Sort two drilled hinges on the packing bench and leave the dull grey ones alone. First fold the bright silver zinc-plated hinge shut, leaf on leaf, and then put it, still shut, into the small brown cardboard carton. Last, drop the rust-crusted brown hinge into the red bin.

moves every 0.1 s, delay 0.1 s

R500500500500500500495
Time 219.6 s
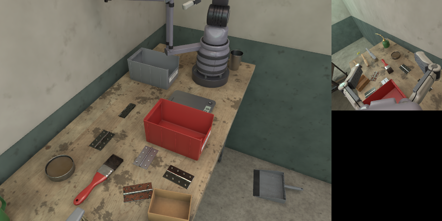C541 R505566460421524443442505582092

R498502490501499499500
R496504475503498498488
R494507460505497498500
R494510452506496497489
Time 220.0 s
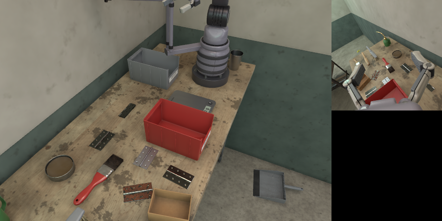C541 R504567450423528442441503580079

R493514448506496497500
R494517447505495497490
R495519449505495497500
R496521450505495496489
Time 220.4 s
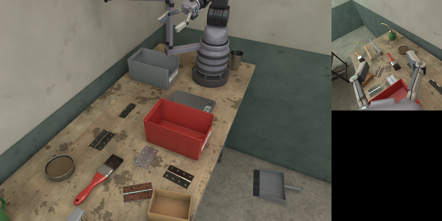C541 R501574428428536440436499576066

R497524450505495497500
R498526452505494497489
R499528453504494497500
R500530454504494497490
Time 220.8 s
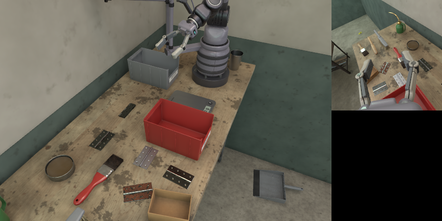C541 R501585407435544438430497571052

R501533455504494497500
R502534457504494497490
R503536459503494498500
R504538460503493498490
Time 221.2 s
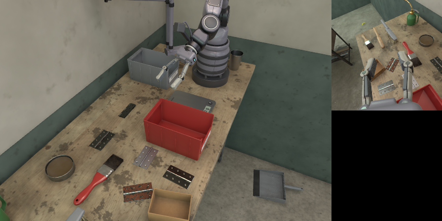C541 R502600389442550435424495564039

R504539462503493497500
R505540464502493497489
R507543466502493498500
R508544468502493498489
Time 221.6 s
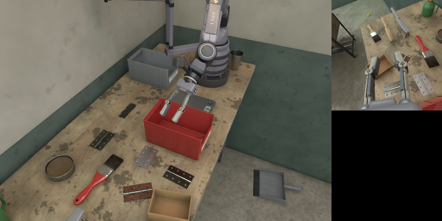C541 R504617373451555432417496556024

R509545470502493498500
R509546472502493498490
R510548474501493498500
R511549477501493498493
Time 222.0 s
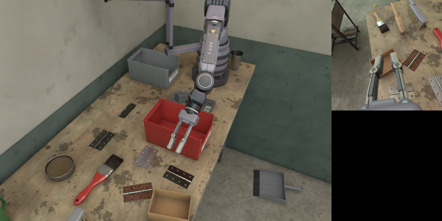C541 R508637361460558429412497548011

R512549480501492498500
R512547482500493498492
R512543486500493498500
R511536490500494498500
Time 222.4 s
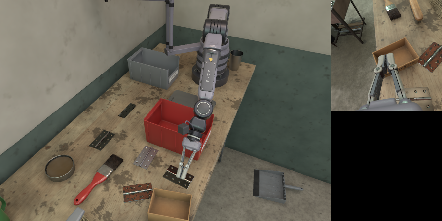C541 R514657354469560426408499538000

R507523494
R503510497
hold
hold
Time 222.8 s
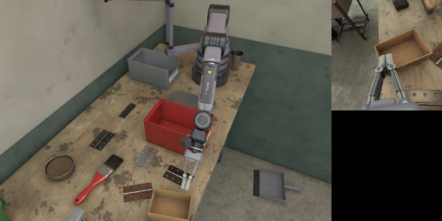C541 R515663352472560425406500535000

R500501499500499500500
R499509496
R498517492
R498521490500499501500
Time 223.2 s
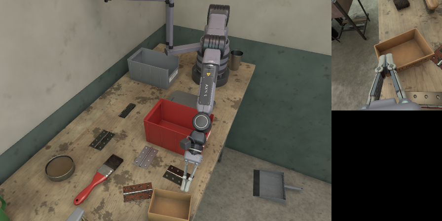C541 R515666351472560425406500535000

R499520491
R500519494
R501515497
R503509501
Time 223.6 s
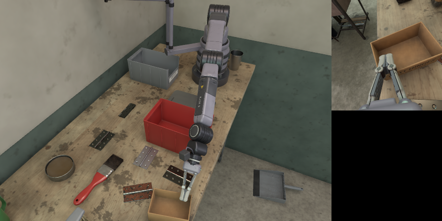C541 R515674348473560425406500534000

R507504504
R513501504502500499500
R516500504503500498500
R516499505504500498500
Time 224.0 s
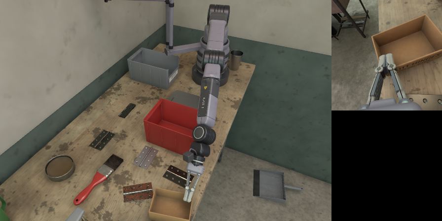C541 R520675350474562426406500534000

R514500508504500498500
R510500510504500498500
R505500512505500498500
R501500513506500498500
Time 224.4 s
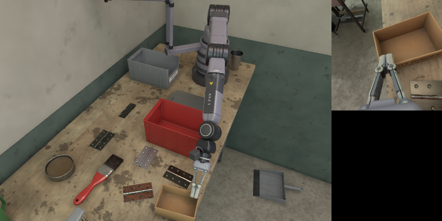C541 R524675354475567430406500534000

R498500514506500498500
R496500514505500498500
R496500512505500498500
R497500508
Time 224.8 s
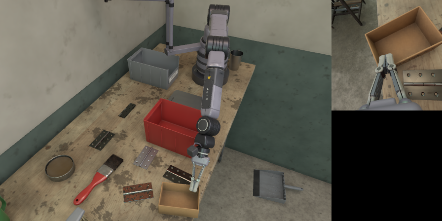C541 R523675359477573436406500534000

R499500505502500500500
hold
hold
hold
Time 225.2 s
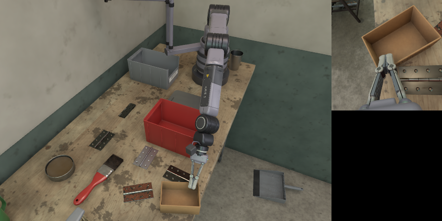C541 R522675360477574437406500534000

R499490498500500500510
R496480498
R486476504502502500500
R474479513504504500510
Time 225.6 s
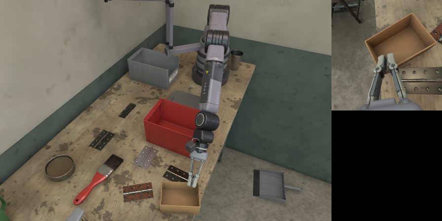C541 R520668361477575438406499534009

R463487521507506500500
R459496526509507500503
R457501530510508499500
R458502532510508499504
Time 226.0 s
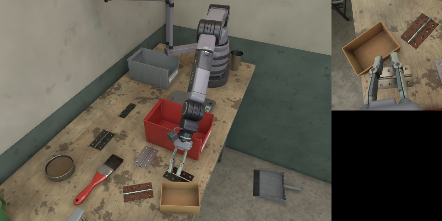C541 R503665371472582450410495543015

R460502534510508498500
R462503536510508497504
R464504536510507496500
R469505534509506496500
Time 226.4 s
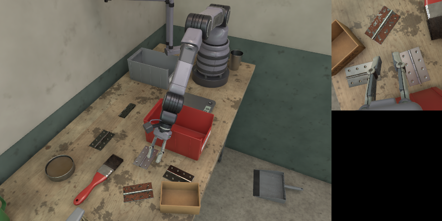C541 R487667385471589465415492552022

R477508528507505496500
R485511520505503497500
R492508511
hold
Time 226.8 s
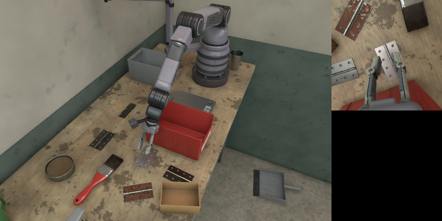C541 R480670394473593474417492555022

R500500500
hold
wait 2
R500509499
R501517499
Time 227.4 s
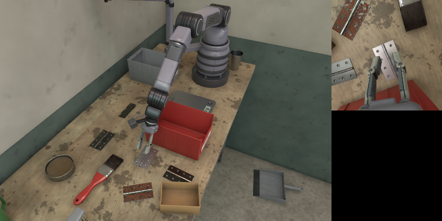C541 R480671394473593474417491555022

R502522499
R501521498
R500520499
R499516499
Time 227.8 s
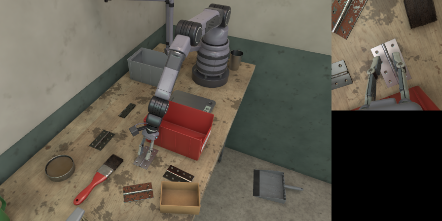C541 R480680394473593474417491555022

R499513499
R500510500
R500505500
hold
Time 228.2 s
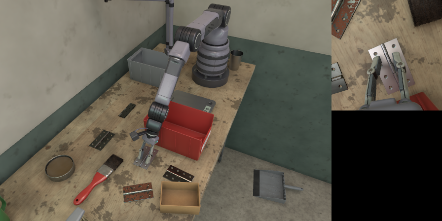C541 R480684393473593473417491555022

R500501500500499500500
hold
hold
R500501500500500500495
hold
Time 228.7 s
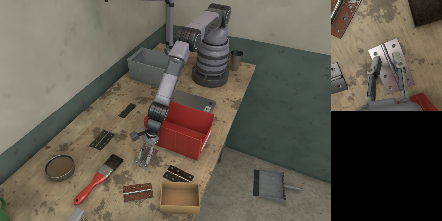C541 R480684393473593473416492554022

hold
R500501501
R500501501500500501482
hold
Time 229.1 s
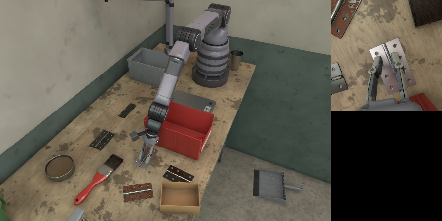C541 R480684393473592473416492554017

hold
hold
hold
hold
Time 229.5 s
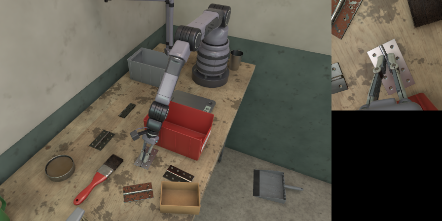C541 R480683393472592472417491554000

R500504500500501499500
R498503497500504500500
R497503493499508501500
R496503491499511501500
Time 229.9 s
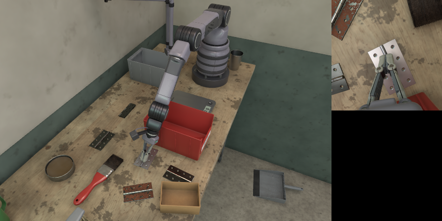C541 R479683392471592473419491557000

R495503490499511501500
R496503492499509501500
R498503495499506501513
hold
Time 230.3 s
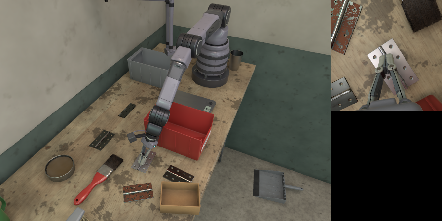C541 R478683389466591476428491568000

R500503499
hold
hold
hold
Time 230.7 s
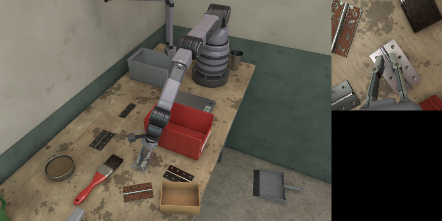C541 R478683388466591476428491569018

R500502501500500499517
R499500502498500497500
R497497504495500495520
R495497506493500493500
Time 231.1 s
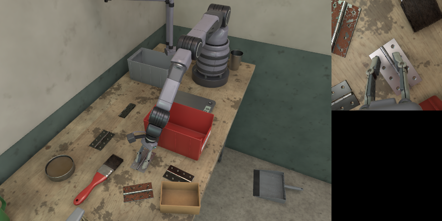C541 R477684389468591475428494570034

R494501509492500493500
R495505507494500495500
R498507503
R499505500500500500500
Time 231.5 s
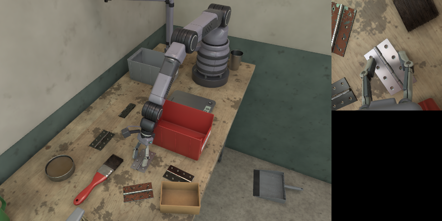C541 R475684392476591466428507570043

hold
hold
hold
R501499499
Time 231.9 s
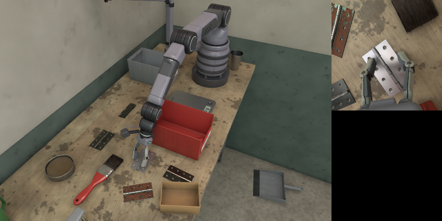C541 R475685392475591467428506570043

R502495499500499500500
R504495496500495503500
R506497493500491505500
R507499491500488507500
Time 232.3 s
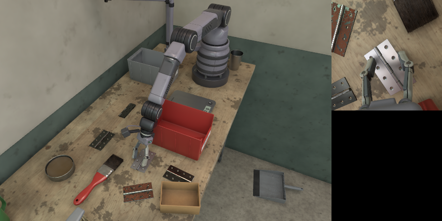C541 R476683391475590466425504566043

R507500491500488507500
R507501491501488507500
R507501492501488507500
R504503495
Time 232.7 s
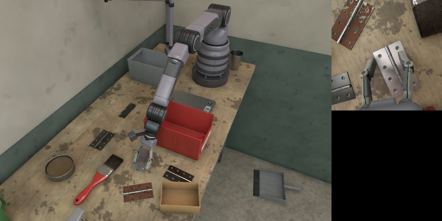C541 R479684387472588462415496552043

R501506498
R500505500500500500500
hold
hold
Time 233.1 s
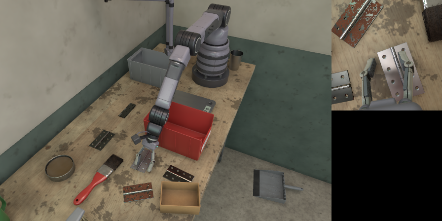C541 R480685386472587460413494548043

R500501500500500500497
R501502501
hold
hold
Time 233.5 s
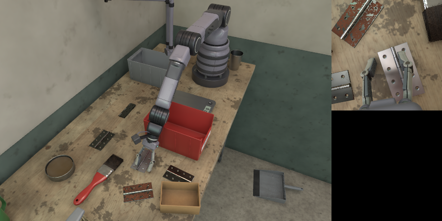C541 R480685386472587460413494548040

hold
R500502501501500500489
hold
hold
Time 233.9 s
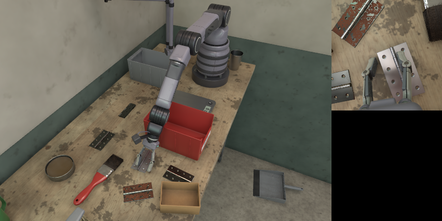C541 R480685386472587460413494548033

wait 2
R499502501500500500496
R499502501501503500500
R498502500502508500500
R498502498502513499500
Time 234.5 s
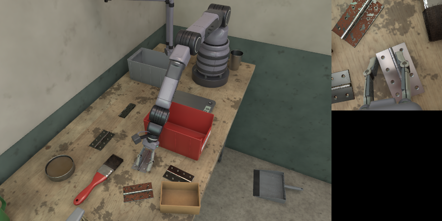C541 R480685386471587461414494551033

R498502497502515499500
R498502497502516499500
R498502498502516498500
R499502499502513499500
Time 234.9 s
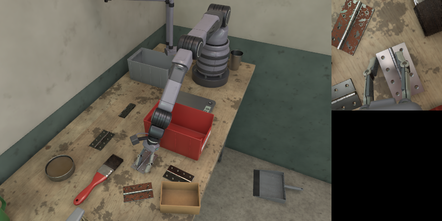C541 R479685385465589470426494567033

hold
R500502500500502500500
hold
hold
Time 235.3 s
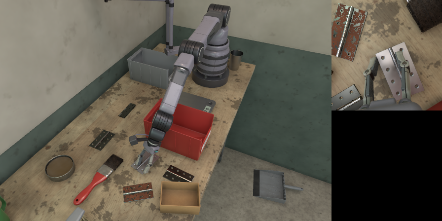C541 R479685385464590474432494573033

R497502500500508500500
R495501499500515500510
R496501500501512500500
hold
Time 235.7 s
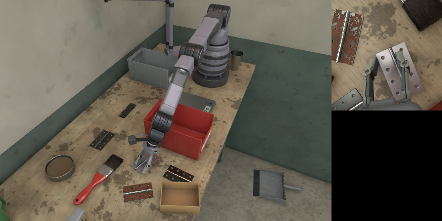C541 R478685384461590479442494581035

hold
R500500500
R499496502499498499500
R499493505498495497500
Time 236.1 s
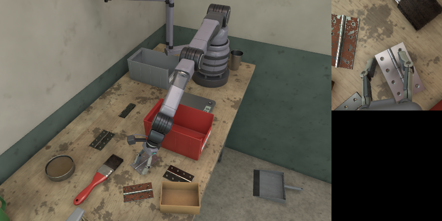C541 R478685385461590480443494582043

R497494509497493496500
R497498513496491495500
R496500514496490494500
R497501513496490494500
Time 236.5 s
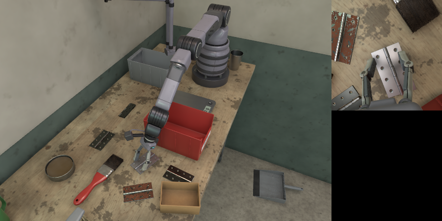C541 R476683389469591472434501575043

R497504508
R499506503499498499500
R500506500
R500504500
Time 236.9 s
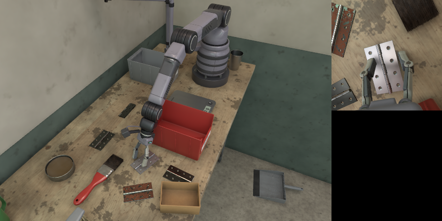C541 R476685392476591467429506570043

R500503500
hold
hold
R501502500500499500495
R501500501500498500482
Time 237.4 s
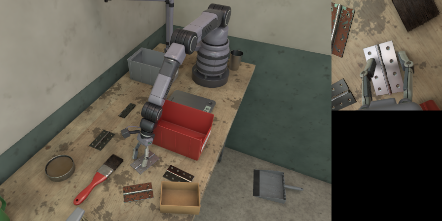C541 R475685392475591467429506570043

hold
R501501500
hold
R501501499501500500500
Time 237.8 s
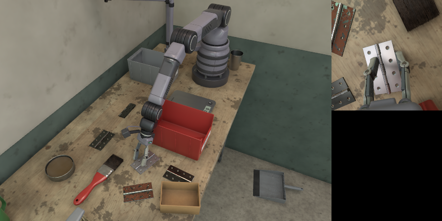C541 R476685392476591466428506569032

R502500499506499505492
R503499498511499511500
R502499498513500514500
R502499498514501515500
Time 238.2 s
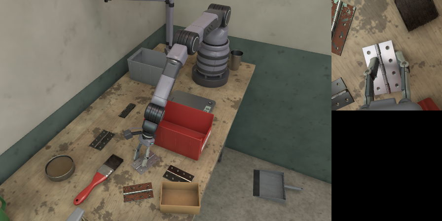C541 R476684391467591475427492568032

R502498498514501515500
R502498498513501514500
R501500499509500509500
R500502500504500504519
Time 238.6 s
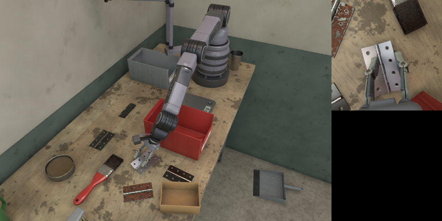C541 R477683390449586492432465565025

hold
hold
hold
hold
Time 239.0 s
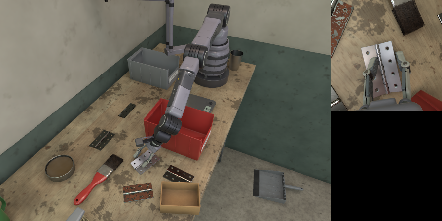C541 R477683390447585493433463564043

hold
R500501501500500499500
R500500501495500494500
R500500501490500488500
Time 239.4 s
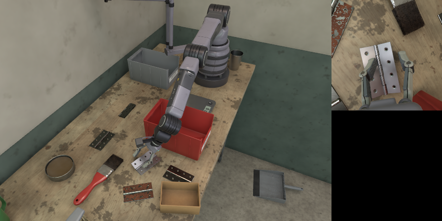C541 R477683390448585493432464564043

R499501501487500486500
R498503501486500486500
R498504502487500487500
R498504503488500488500
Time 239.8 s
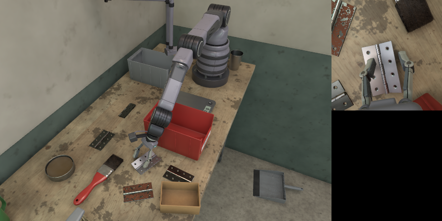C541 R477684391466591476428491569044

R498502502493500493500
R499502501497500497500
hold
hold
